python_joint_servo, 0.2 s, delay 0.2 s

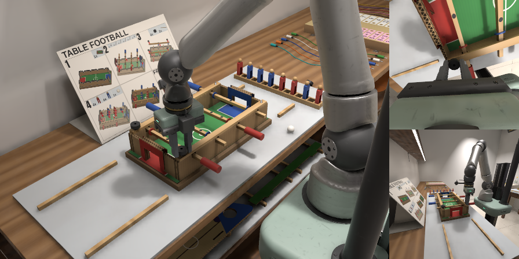R joints 27 18 60 126 -21 47 -117, 383 168 117, 0 0 -100, -29 -96 0, 26. Torso joints 430. Base. Camera -188 711 715, 57 -59 -57, -74 -67 -4
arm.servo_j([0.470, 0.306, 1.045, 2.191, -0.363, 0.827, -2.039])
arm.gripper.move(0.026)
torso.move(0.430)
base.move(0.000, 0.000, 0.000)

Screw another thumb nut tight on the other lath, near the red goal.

arm.servo_j([0.290, 0.238, 0.824, 2.195, -0.245, 0.799, -1.224])
arm.gripper.move(0.001)
